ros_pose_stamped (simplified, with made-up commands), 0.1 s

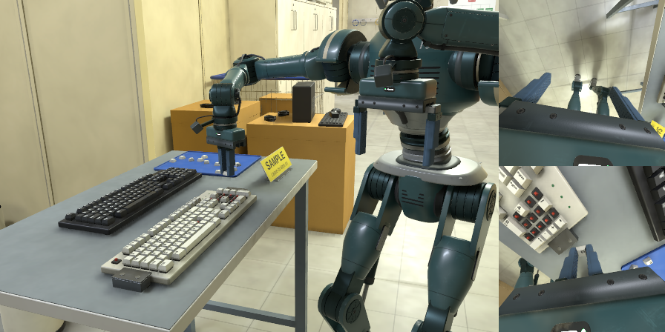R 366 -374 66, -1 0 -100, -3 -100 0, 17. L 489 170 228, 0 0 -100, 0 -100 0, 110. Base. Camera 1171 508 419, -68 -68 -28, -70 72 -3
right_pose: {position: {x: 0.3660, y: -0.3745, z: 0.0662}, orientation: {x: -1.000, y: 0.013, z: 0.003, w: 0.002}}
right_gripper: {position: 0.0173}
left_pose: {position: {x: 0.4893, y: 0.1701, z: 0.2279}, orientation: {x: -1.000, y: -0.001, z: -0.001, w: 0.000}}
left_gripper: {position: 0.1100}
base: {forward: 0.0000, left: 0.0000, turn_left: 0.000}

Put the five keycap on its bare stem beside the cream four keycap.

right_pose: {position: {x: 0.4107, y: -0.3322, z: 0.0611}, orientation: {x: -0.994, y: -0.105, z: -0.001, w: 0.000}}
right_gripper: {position: 0.0140}
left_pose: {position: {x: 0.4893, y: 0.1703, z: 0.2277}, orientation: {x: -1.000, y: -0.001, z: 0.000, w: 0.000}}
base: {forward: 0.0001, left: 0.0000, turn_left: 0.000}
